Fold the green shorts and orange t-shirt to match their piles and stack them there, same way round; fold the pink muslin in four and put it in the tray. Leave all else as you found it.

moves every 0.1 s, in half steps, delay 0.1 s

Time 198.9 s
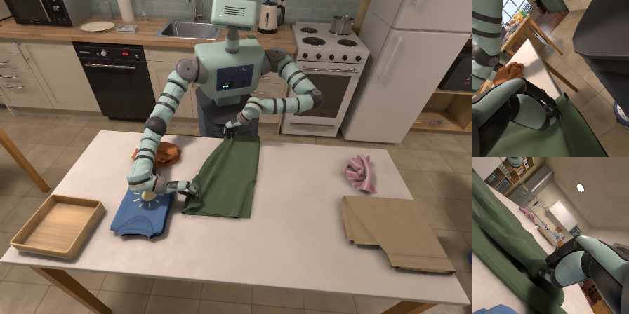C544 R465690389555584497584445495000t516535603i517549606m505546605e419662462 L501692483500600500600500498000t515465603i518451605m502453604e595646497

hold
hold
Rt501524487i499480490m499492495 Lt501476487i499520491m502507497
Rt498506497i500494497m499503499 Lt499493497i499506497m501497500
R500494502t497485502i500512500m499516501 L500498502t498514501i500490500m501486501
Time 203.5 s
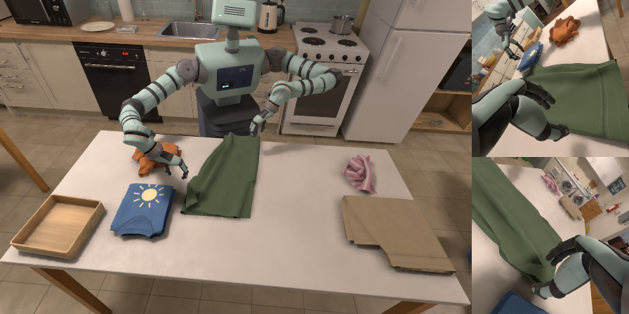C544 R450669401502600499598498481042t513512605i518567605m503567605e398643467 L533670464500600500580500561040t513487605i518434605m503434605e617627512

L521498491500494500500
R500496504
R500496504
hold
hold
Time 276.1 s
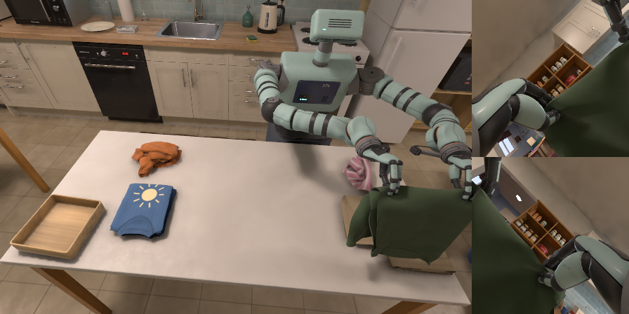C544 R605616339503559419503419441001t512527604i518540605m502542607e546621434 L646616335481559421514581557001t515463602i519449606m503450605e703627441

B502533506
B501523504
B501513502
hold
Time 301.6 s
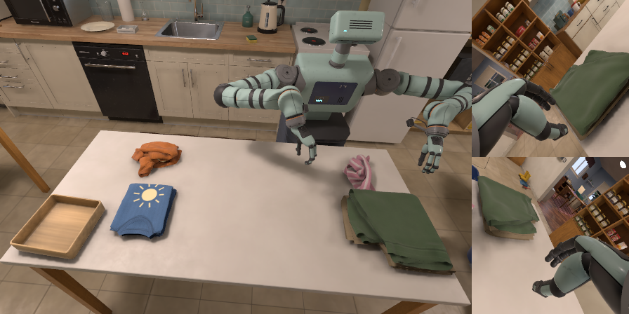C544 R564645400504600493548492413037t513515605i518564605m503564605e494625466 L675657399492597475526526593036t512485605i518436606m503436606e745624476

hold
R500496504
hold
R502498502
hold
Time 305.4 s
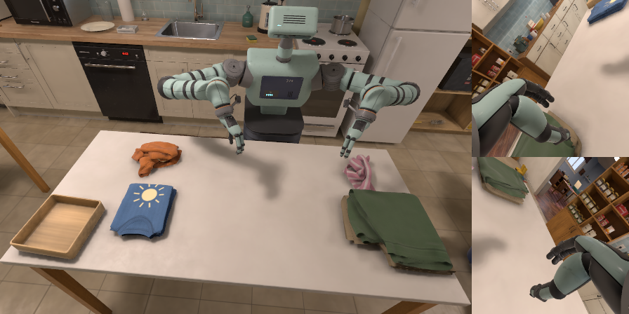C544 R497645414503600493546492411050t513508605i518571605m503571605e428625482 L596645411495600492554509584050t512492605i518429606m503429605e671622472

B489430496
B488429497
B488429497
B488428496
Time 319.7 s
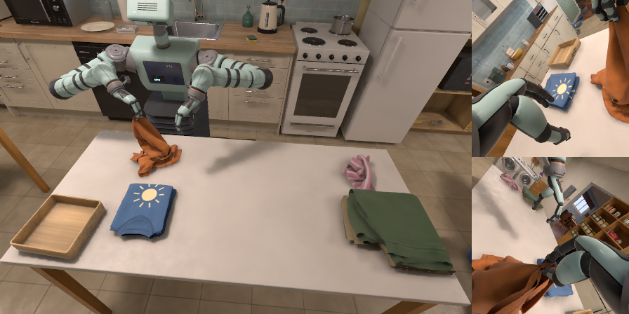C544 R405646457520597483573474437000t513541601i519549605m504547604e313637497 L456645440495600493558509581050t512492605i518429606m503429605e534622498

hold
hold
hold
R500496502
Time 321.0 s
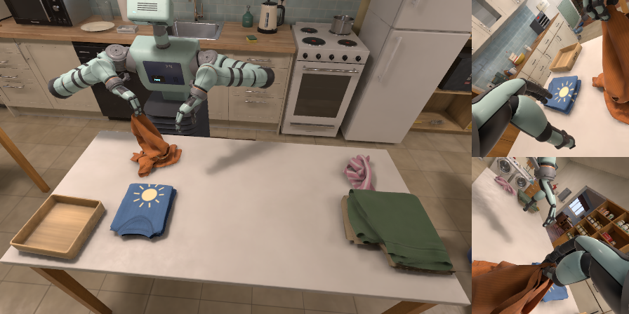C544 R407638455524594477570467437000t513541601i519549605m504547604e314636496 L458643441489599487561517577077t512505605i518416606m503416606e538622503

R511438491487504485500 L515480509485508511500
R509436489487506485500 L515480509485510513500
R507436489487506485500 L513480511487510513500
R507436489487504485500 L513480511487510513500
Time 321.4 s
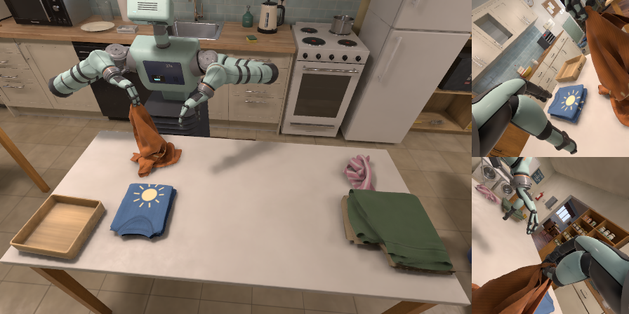C544 R409624452533588467563453438000t513541601i519549605m504547604e317633494 L461639442479595477564531571078t512507604i517418606m503414606e543621512

R507438489487504485500 L513478511485510513500
R509436489485504485500 L513478511485510513500
R507436489485504487500 L513480511487508513500
R505436489485504487500 L511480511487506513500
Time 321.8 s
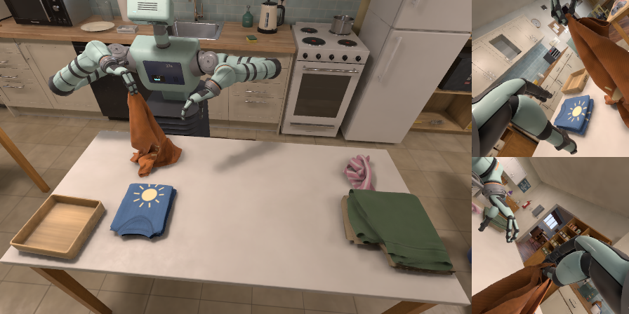C544 R412611449541581457556441442000t513541601i519549605m504547604e319630492 L464635444467589469565545562078t512507604i517418606m503414606e546618520

R505436489485504485500e521500488 L511480511487504513500
R505438487485504485500 L511480513487504515500
R505438487485504485500 L511480513487506515500
R505436487485504487500 L511480515487506513500
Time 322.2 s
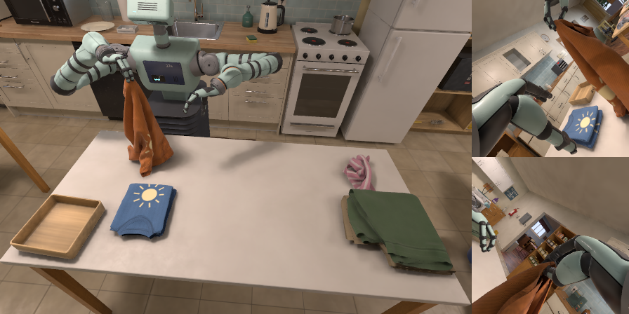C544 R413597445547571448548430448000t513541601i519549605m504547604e324628489 L466630446457582462561557554078t512507604i517418606m503414606e548617528

R503438488485502487500 L511482515487504513500
R503442488485502487500 L509482513489504513500
R501448490487504489500 L507482511489504513500
R499458492491502491500 L505486512491504511500
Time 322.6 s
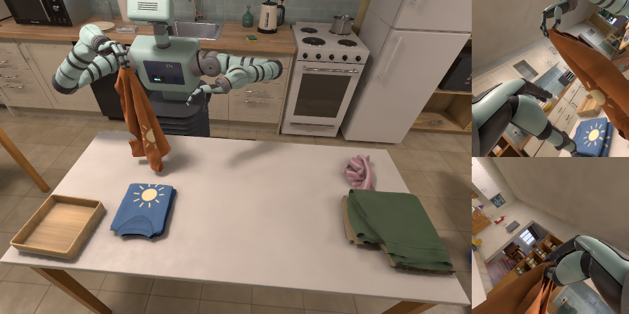C544 R415584442552561440541421454000t513541601i519549605m504547604e328625488 L468627448448573457557568547078t512507604i517418606m503414606e550629531

R500470496493502493500 L503490510495502507500
R498484500
R496492502498500498500
hold
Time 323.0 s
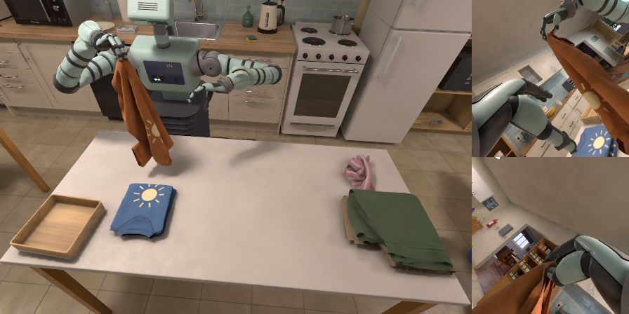C544 R415581441553558438538418457000t513541601i519549605m504547604e329625487 L469626448445571455555571545078t512507604i517418606m503414606e550633531

R498498502
hold
hold
R498498504 L496496504
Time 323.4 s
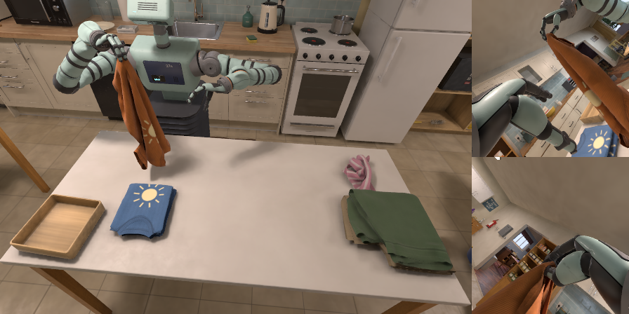C544 R415581441554558438538418457000t513541601i519549605m504547604e329625487 L469626448445571456555571545078t512507604i517418606m503414606e550633531

hold
L496498504
hold
hold
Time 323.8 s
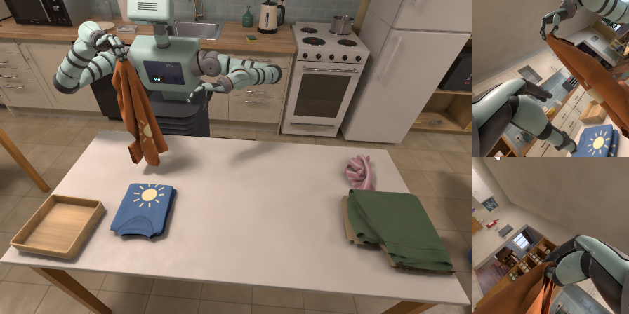C544 R415581441554558438538418457000t513541601i519549605m504547604e329625487 L468626449445571456555571545078t512507604i517418606m503414606e550632531

hold
hold
hold
hold
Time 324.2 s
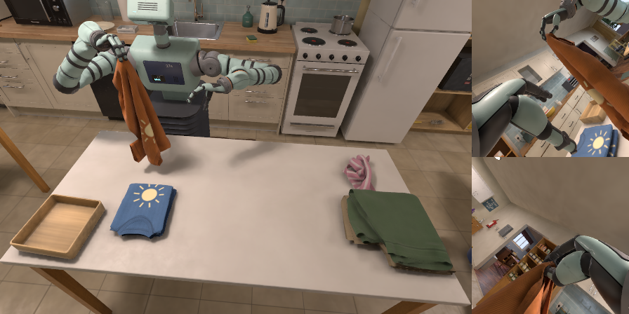C544 R415581441554558438538418457000t513541601i519549605m504547604e329625487 L468626449445571456555571545078t512507604i517418606m503414606e550632531

E500495
E500476
E500452
E500438
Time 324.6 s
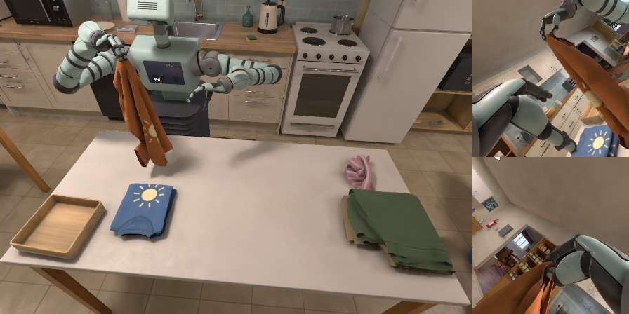C544 R415581441554558438538418457000t513541601i519549605m504547604e329625487 L468626449445571456555571545078t512507604i517418606m503414606e550632531

E500445
hold
hold
Rt504524486
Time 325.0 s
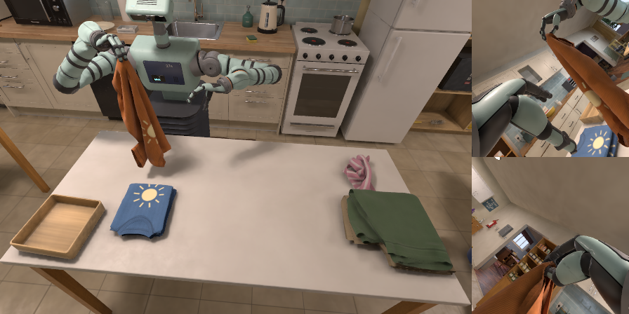C544 R415581441554558438538418457000t513541601i519549605m504547604e329625487 L468626449445571456555571545078t512507604i517418606m503414606e550632531

hold
Rm500492496
Ri498477489
hold
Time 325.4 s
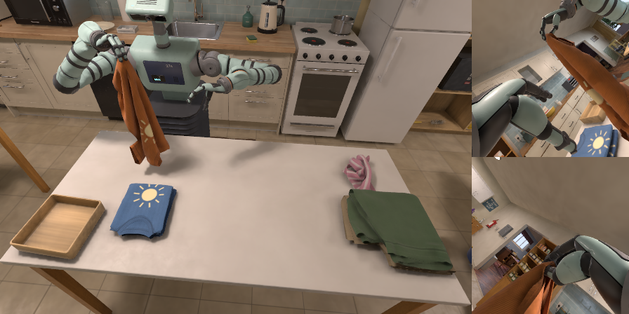C544 R415581441554558438538418457000t512541601i518550605m503547604e329625487 L468626449445571456555571545078t512507604i517418606m503414606e550632531

Rt505524485
Rm501491496
Ri499476488
hold
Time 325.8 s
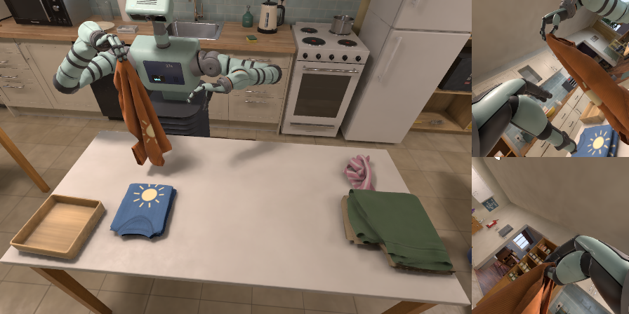C544 R415581441554558438538418457000t512541602i517550606m502547604e329625487 L468626449445571456555571545078t512507604i517418606m503414606e550632531

hold
hold
hold
hold
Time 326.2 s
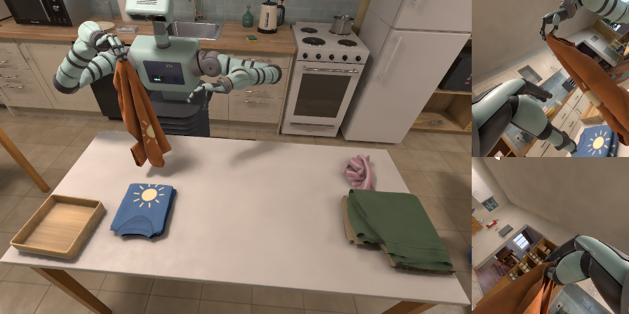C544 R415581441554558438538418457000t512541602i518549606m502547604e329625487 L468626449445571456555571545078t512507604i517418606m503414606e550632531

hold
hold
hold
hold
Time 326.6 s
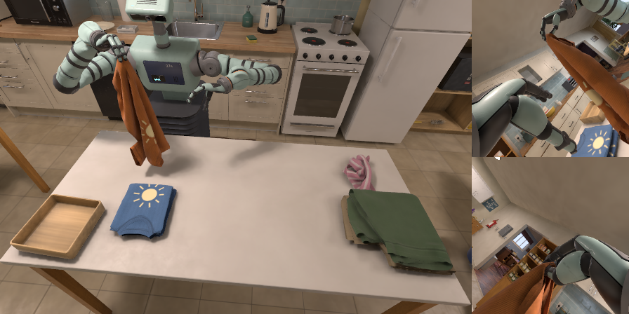C544 R415581441554558438538418457000t512541602i518549606m502547604e329625487 L468626449445571456555571545078t512507604i517418606m503414606e550632531

hold
hold
hold
hold
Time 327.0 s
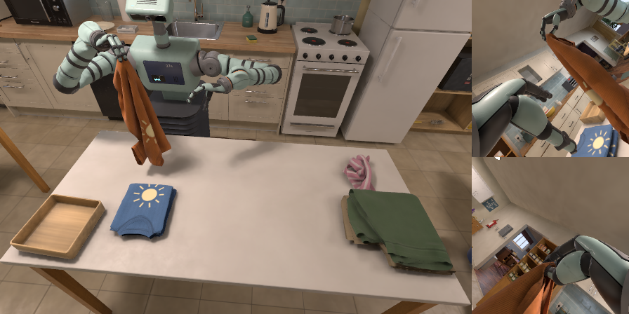C544 R415581441554558438538418457000t512541602i518549606m502547604e329625487 L468626449445571456555571545078t512507604i517418606m503414606e550632531

hold
hold
hold
hold
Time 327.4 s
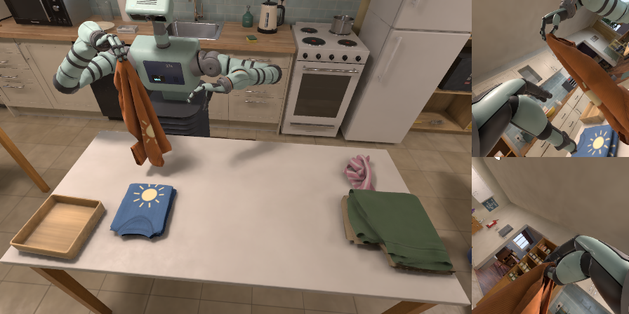C544 R415581441554558438538418457000t512541602i518549606m502547604e329625487 L468626449445571456555571545078t512507604i517418606m503414606e550632531

hold
hold
hold
hold
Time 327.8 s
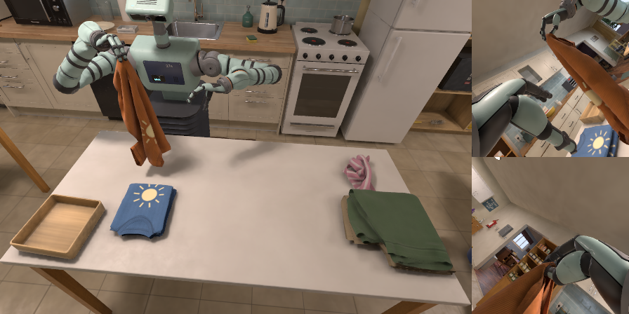C544 R415581441554558438538418457000t512541602i518549606m502547604e329625487 L468626449445571456555571545078t512507604i517418606m503414606e550632531

hold
hold
hold
hold
R496496502500502500500 L494494503502500504500t500495500i500500499m500504500
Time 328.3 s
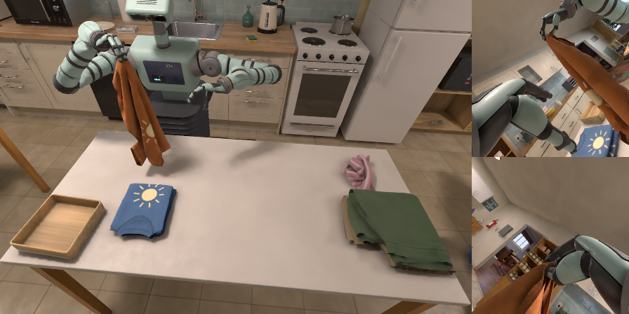C544 R415581441554558438538418457000t512541602i518549606m502547604e329625487 L468626449445571456555571545078t512507604i517418606m503414606e550632531

R496496500502504500500 L490490503505500510500t500489500i500505499m500510500
R498498498502506502500 L486488501508500515500t500488500i500506499m500511500
R498498498502508502500 L482486502510500519500t500491500m500510500
R498496496504510502500 L480484502512498521500t500496500i500505499m500505500
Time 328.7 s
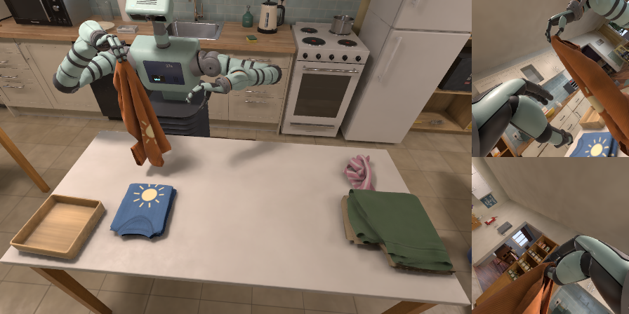C544 R415581440550559437537419454000t512541602i518549606m502547604e329624487 L465624448438567460547573549057t512495605i517425606m503425606e550632530

R495496494504510502500 L478484502512498525500i500503500m500503500
R495496494504510502500 L478484500512498525500i500499500m500501500
R497496494506510503500 L478484500514498525500t500493500i500502500m500503500
R497498494506510503500 L478484500514500525500t500499500i500501500m500501500
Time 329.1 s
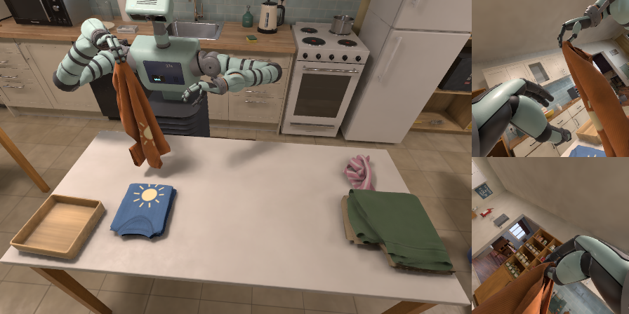C544 R414581438544563436534422448000t512541602i518549606m502547604e331620486 L460621448427558465532575558052t512492605i517426606m503428606e549628528

R495498494504510502500 L476482502512500525500t500495500i500503500m500502500
R495496494504510502500 L476484502512498525500t500503500i500501500m500499500
R497496494504512504500 L476484502514498525500
R498498496504512504500 L476484502515498527500
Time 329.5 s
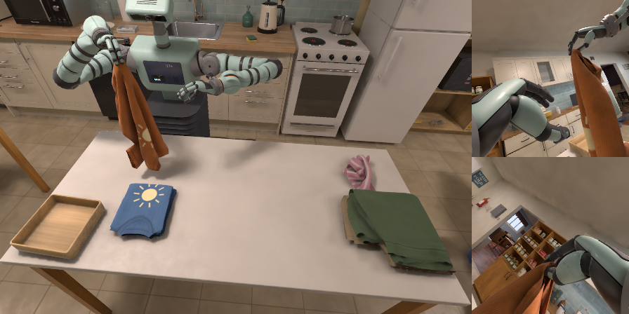C544 R414581436538566435532425442000t512541602i518549606m502547604e333618486 L455618448417547470518573566050t512491605i517429606m503429606e548621526

R495496494504510502500 L476484502512498525500
R495496494506510501500 L478484500512498525500
R497498494506510503500 L478484500514498525500
R497498494504510504500 L476484502514500525500
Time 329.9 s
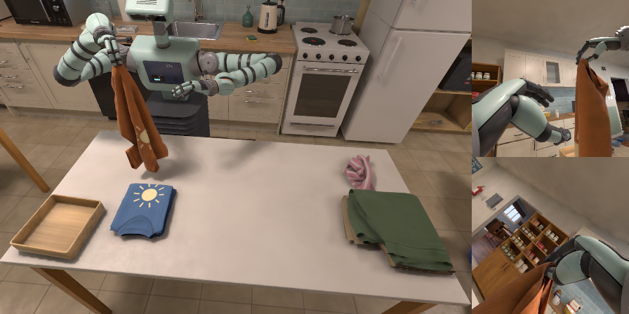C544 R413582434531570435529428436000t512541602i518549606m502547604e335615485 L450614447409532473503568574052t512493605i517429606m503428606e546616522

R497496494504510502500 L476484502514498525500
R497496494504510502500 L476486502514498525500
R495498494504510502500 L476486500514498525500
R497498494504510504500 L476486500512498525500
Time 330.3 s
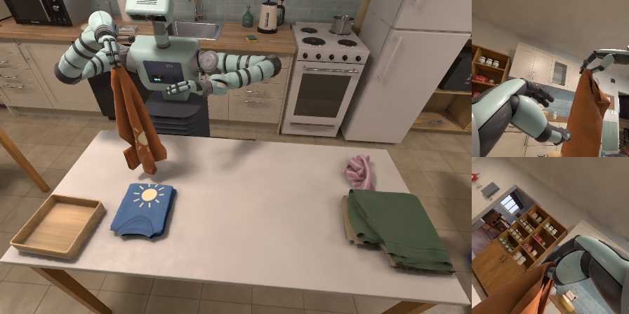C544 R413582432526572436525431432000t512541602i518549606m502546604e338612485 L445611447405517475490558581052t512493605i517429606m503428606e545618517

R497496494504512504500 L474484502512498525500
R497496494506512501500 L474484502514500525500
R498496496506510501500 L476484502514500525500
R495498494504510504500 L476484502512498525500
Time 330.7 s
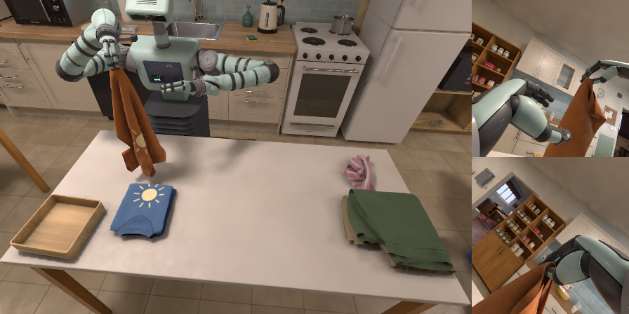C544 R413582430519576437520435427000t512541602i518549606m502546604e341609485 L440608447403501476479546586052t512493605i517429606m503428606e542622510

R495498494504510502500 L474484502512498525500
R497496494504510502500 L474486502512498523500
R498496496504508502500 L478488502512498521500
R498498498502506502500 L484488502509500515500
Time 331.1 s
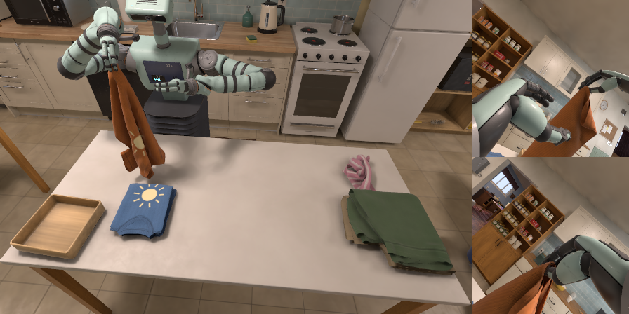C544 R412582428513578439516438423000t512541602i518549606m502546604e343607485 L435605446405487473470533590052t512493605i517429606m503428606e537627502

R498496500502504502500 L488490503505500510500
L492494503503500506500
hold
hold
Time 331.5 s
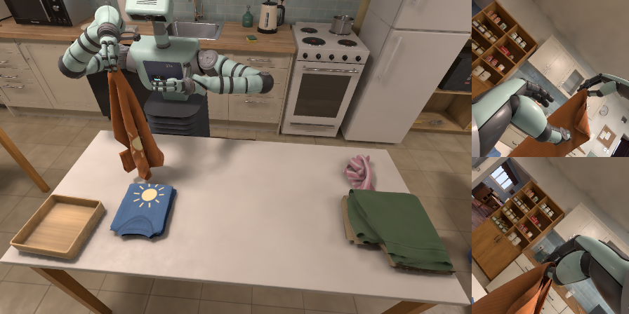C544 R412582427512579440515439423000t512541602i518549606m502546604e344606485 L434604446405483473469529591052t512493605i517429606m503428606e536628500

hold
hold
hold
R496496502
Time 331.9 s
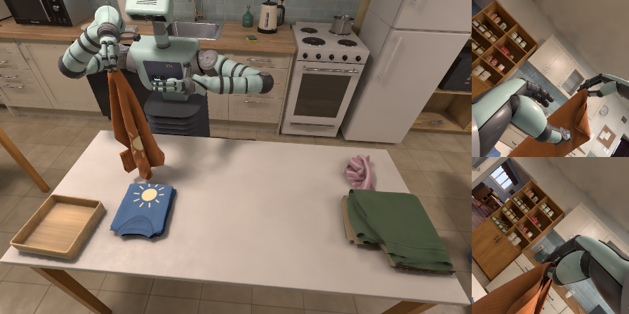C544 R412582427512579440515439423000t512541602i518549606m502546604e344606485 L434604446405483473469529591052t512493605i517429606m503428606e536628500

hold
hold
hold
hold
hold
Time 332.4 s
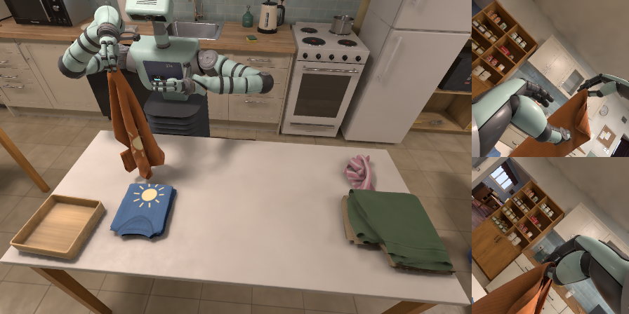C544 R412582427512579440515439423000t512541602i518549606m502546604e344606485 L434604446405483473469529591052t512493605i517429606m503428606e536628500

hold
hold
hold
hold
L492496501t500497500i500503500m500505500
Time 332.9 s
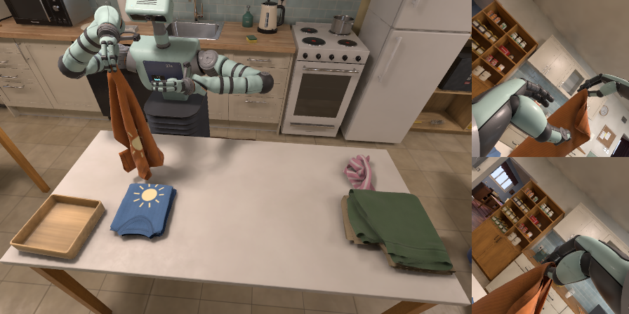C544 R412582427512579440515439423000t512541602i518549606m502546604e344606485 L434604446405483473469529591052t512493605i517429606m503428606e536628500

L486494497t500496500i500504500
L479492494m500505500
L473492491t500496500i500504500m500504500
L469492489t500496500
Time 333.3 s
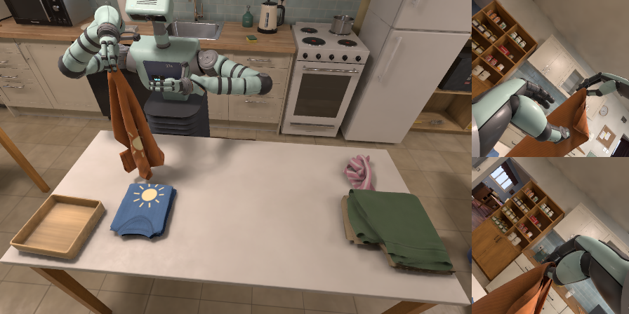C544 R412582427512579440515439423000t512541602i518549606m502546604e344606485 L430603445405483473469529591044t512490605i517432606m503433606e532629496

L467492489t500496499i500503499m500502499
L467490489t501486498i500509499m500505499
L465490491t500499500i501501500m501500500
L465492493m500499500
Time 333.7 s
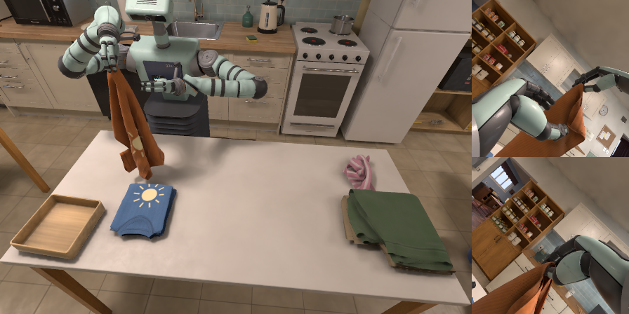C544 R412582427512579440515439423000t512541602i518549606m502546604e344606485 L423602441405483473469529591030t513481604i517439605m503438605e526630489

L465492495
L465492495t500503500i500498500
L465492495
L463490495
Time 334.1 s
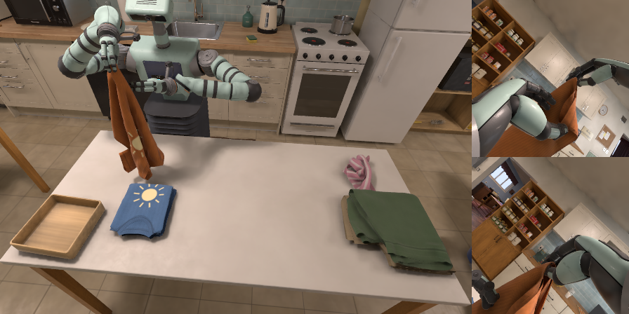C544 R412582427512579440515439423000t512541602i518549606m502546604e344606485 L416601439405483473469529591037t513485605i518436605m503436605e519630484

L464492497
L468492499
L472492499
L476494500
